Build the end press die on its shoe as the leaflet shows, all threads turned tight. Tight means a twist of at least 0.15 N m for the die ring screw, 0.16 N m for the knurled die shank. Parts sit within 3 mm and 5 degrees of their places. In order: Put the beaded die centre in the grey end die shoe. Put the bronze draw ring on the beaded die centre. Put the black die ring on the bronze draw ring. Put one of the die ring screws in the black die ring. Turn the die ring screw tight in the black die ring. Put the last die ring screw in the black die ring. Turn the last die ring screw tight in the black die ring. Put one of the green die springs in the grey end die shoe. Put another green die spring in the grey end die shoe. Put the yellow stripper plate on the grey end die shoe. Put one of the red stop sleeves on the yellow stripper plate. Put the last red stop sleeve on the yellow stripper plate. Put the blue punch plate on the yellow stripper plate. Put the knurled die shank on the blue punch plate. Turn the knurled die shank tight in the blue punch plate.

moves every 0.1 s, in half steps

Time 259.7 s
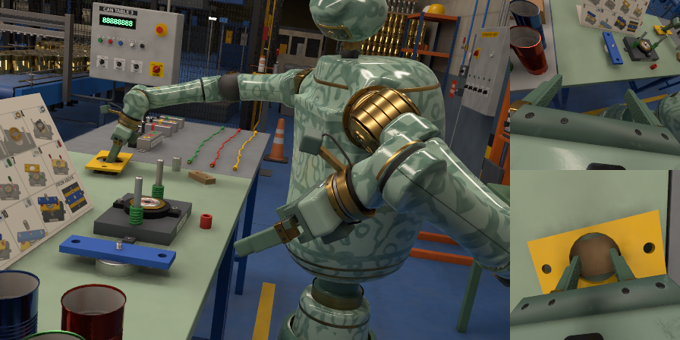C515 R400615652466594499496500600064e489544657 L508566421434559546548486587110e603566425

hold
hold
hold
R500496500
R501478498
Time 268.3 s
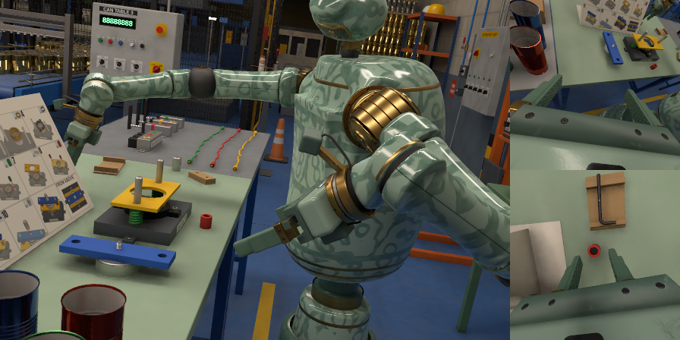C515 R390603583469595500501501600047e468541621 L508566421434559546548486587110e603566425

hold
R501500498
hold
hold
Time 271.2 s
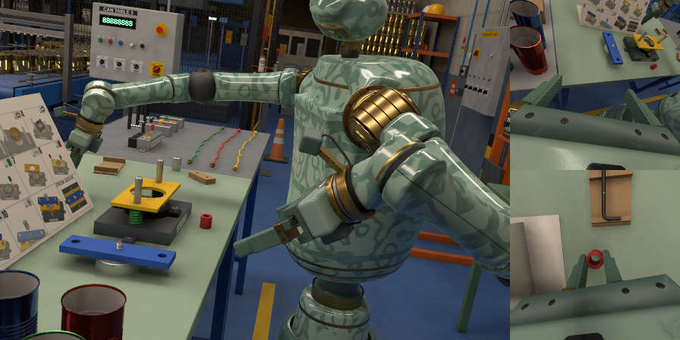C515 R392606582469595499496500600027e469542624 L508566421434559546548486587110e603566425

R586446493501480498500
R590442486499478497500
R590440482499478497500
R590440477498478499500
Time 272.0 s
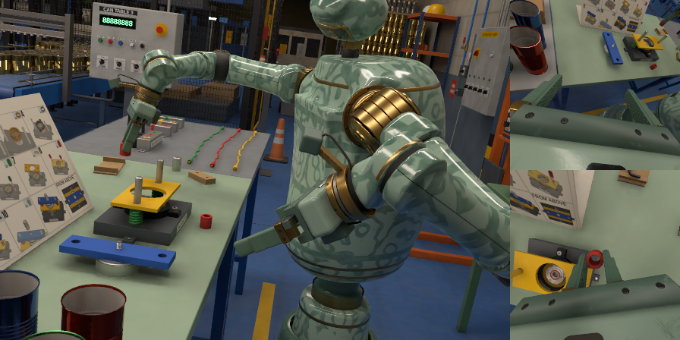C515 R430582574471595489465500594027e478528645 L508566421434559546548486587110e603566425

R596460468501480498500
R587476471500482500500
R574494474498486499500
R548508482499492497500
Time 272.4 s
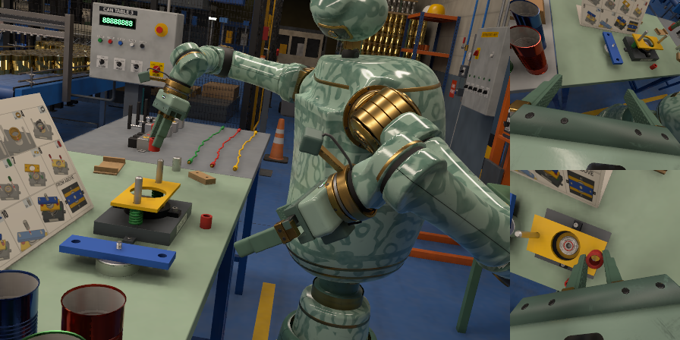C515 R448577568472595486453500589027e479525646 L508566421434559546548486587110e603566425

R524518491
R509514496
hold
hold
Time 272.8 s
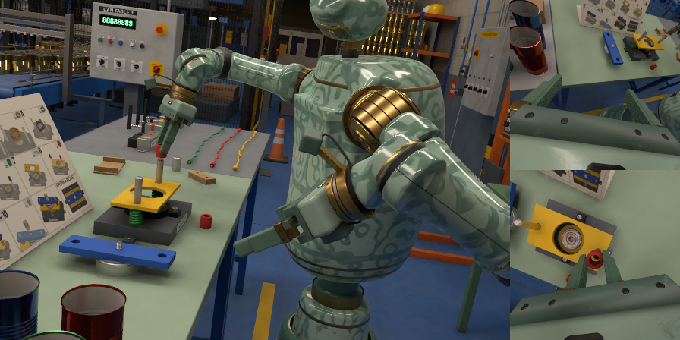C515 R451579566473595485452500588027e479527646 L508566421434559546548486587110e603566425

hold
R501506503499498502500
R501512503e503502507
R501518503e501504503
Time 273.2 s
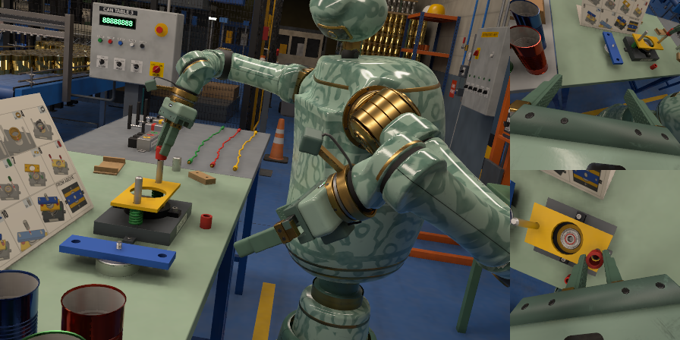C515 R451581567473595485451500587027e479527647 L508566421434559546548486587110e603566425

R500520500e498510499
R500530500e498516499
R502538501e500518500
R502546501499500502500
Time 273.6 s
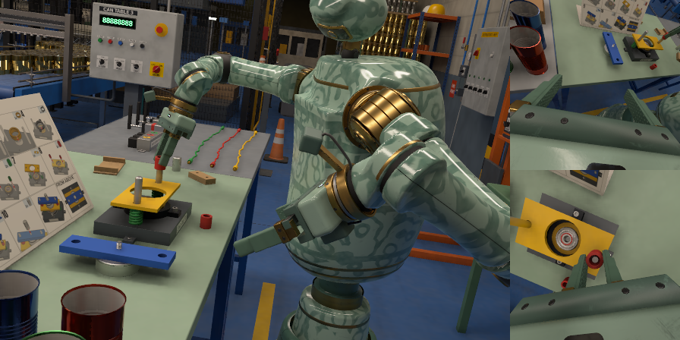C515 R451589567473595485452500587027e479530646 L508566421434559546548486587110e603566425

R500550500
R500542500
R500528500
R502512501
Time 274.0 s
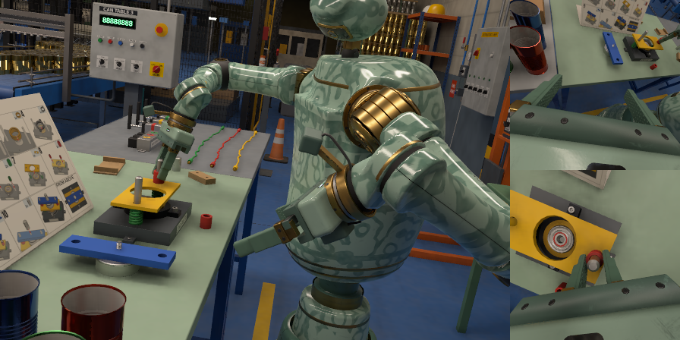C515 R451596567472595484452500587027e479535646 L508566421434559546548486587110e603566425

hold
hold
R502504501501500498515
hold
R500502500
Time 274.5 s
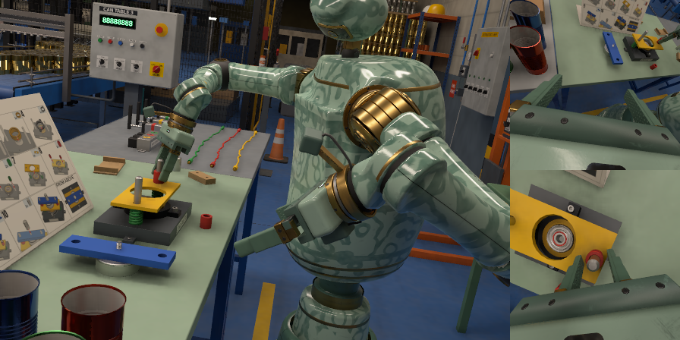C515 R451597567473595485452500587042e479535646 L508566421434559546548486587110e603566425

hold
hold
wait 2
Le489520503
Le476536505
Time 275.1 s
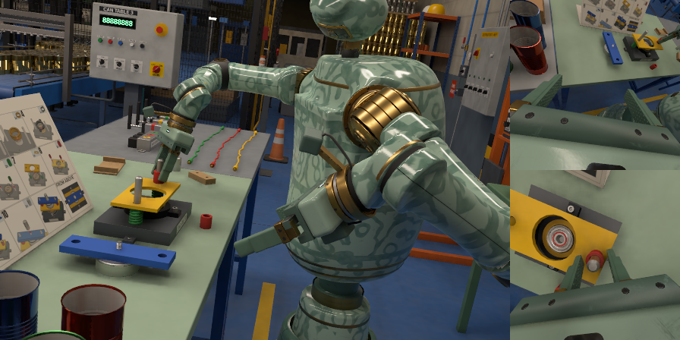C515 R451597567473595485451500587042e479535646 L508566421434559546548486587110e602568425

Le472538504
L499500502500500500460e472534504
R505486503 L495504516498502499460e476528505
R510468506 L488508539498506496460e485520505
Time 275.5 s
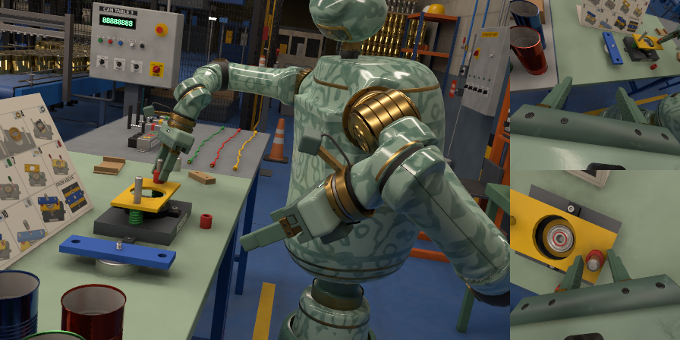C515 R451596567473595485451500587042e479535646 L507566422434559546548487586070e596575426

R513448510500506500500 L477516566495510492478
R514430515499514502500 L466522584492518490500
R513420529499522502500 L460526595490522489500
R512416547500528500500 L458528598490522489500
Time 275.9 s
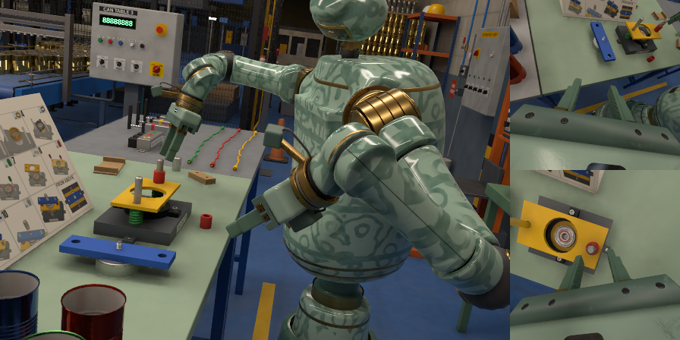C515 R454584570471595486458500591042e481528650 L502570436442565549556487582048e591575423

R511420567500532500500 L458528598487524490500
R509430582499532502500 L458530601487524490500
R505442589500530500500 L462532599487522490500
R504450591500530500500 L466532596488522493500e424456459
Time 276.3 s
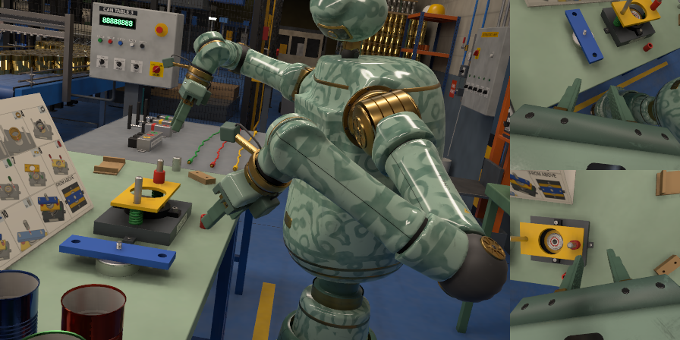C515 R456567587467594493482500598042e492522660 L492578460458575551569490571048e578568414

R504454586500530500500 L472530590488522493500e417456464
R506456580502526501500 L479528585490520494500e411478482
R504456575502524501500 L482528580489518496500e408514501
R503450565500526500500 L485530589489520496500e392542524
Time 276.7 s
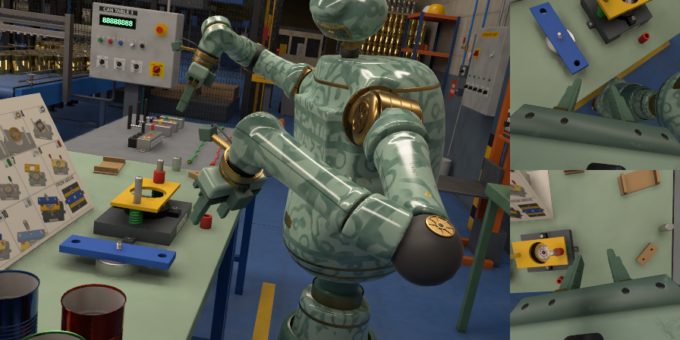C515 R457557604466594500501500600042e504521669 L487585478469581549579493561048e559564410

R503442558500524500500 L486530601487522495500e378550541
R502450543502516501500 L489528608484522495500e371546556
R502466527 L494526608484524495500
R502482515 L498524608484524495500
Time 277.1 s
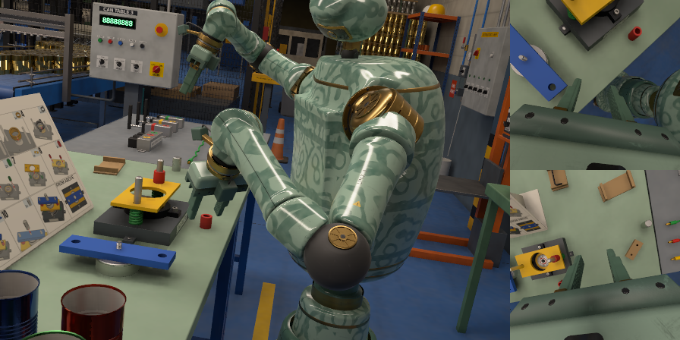C515 R457548613466594504513500599042e509520671 L485591497479587545586495550048e532573422

L499522607483524497500
L503520609483522497500
L504518610485522498500e397478587
L505518608487522499500e405458585
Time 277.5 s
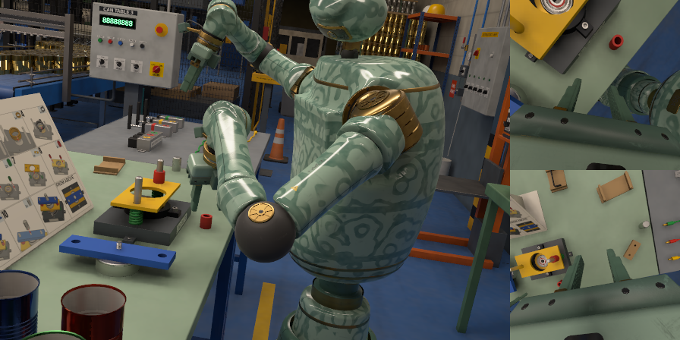C515 R457546614466594505513500599042e509520671 L484596521488593536594498535048e508572440

L505518605488518500500e416458590
L503520600494510499500e436468588
L502524590498504499500e461488577
R501498498 L503526562e481498552
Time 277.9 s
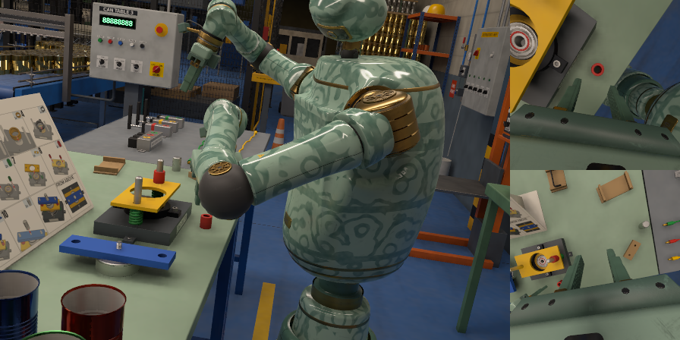C515 R457546614466594505513500599042e509520671 L485601545492596529597500525048e494565459

L503526534e490500524
L501516514e497500505
hold
L502500501
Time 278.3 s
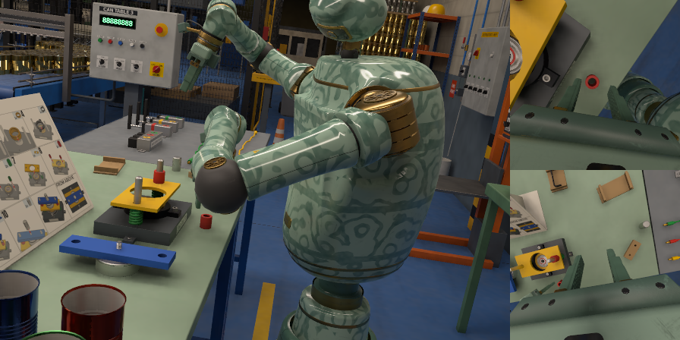C515 R457546614466594505513500599042e509520671 L485605549492595529597500525048e493565463

hold
hold
L496510500
L493526500
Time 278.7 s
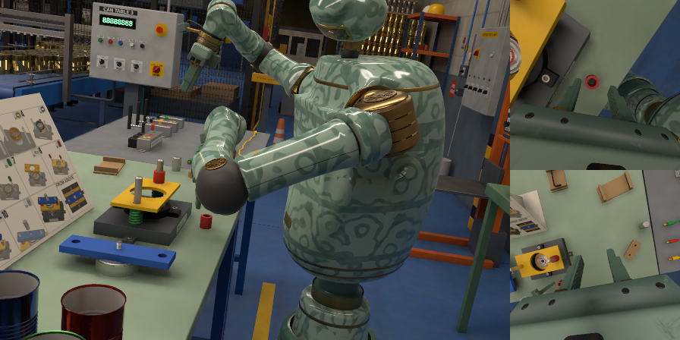C515 R457546614466594505513500599042e509520671 L485605550492595530597500525048e493566462

L495534501502500501500
L496534502
L500532504
L500526504
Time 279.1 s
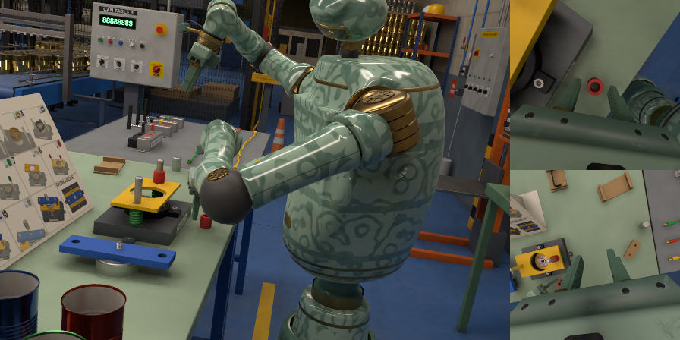C515 R457546614466594505513500599042e509520671 L484613550492595530597500525048e495570462

L501514503
L502506501
hold
hold
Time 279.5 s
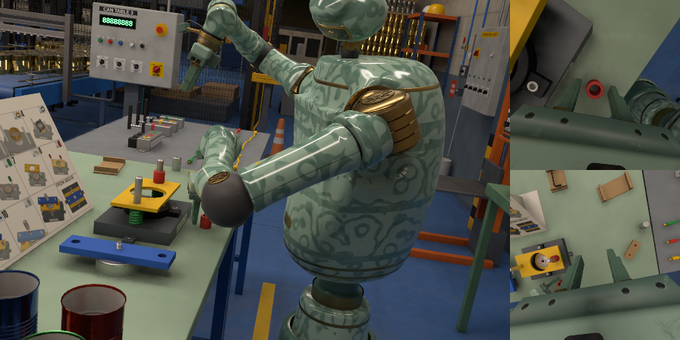C515 R457546614466594505513500599042e509520671 L483615551492595530597500525048e496571463

L500498500500500500460
L500498500500500500460
L500498500500500500460
hold
L500500500500500500460
L500500500500500500490
